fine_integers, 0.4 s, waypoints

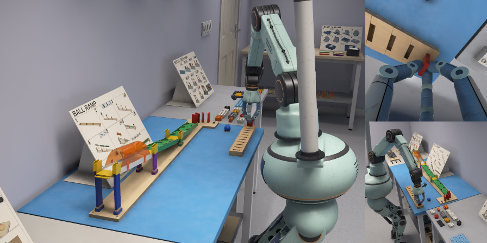R 197 -495 57, -1 1 -100, 0 -100 -1, 6, tips 0 -14 147, 9 6 146, -6 5 147. Base. Camera -101 1548 679, 29 -91 -30, -95 -30 2
19691,-49510,5662,-31337,61,119,568,0,-1442,14715,856,567,14612,-572,536,14665,0,0,0

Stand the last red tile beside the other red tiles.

19836,-49589,7118,-31337,61,119,0,0,-952,14526,573,339,14477,-233,114,14472,4,-10,0
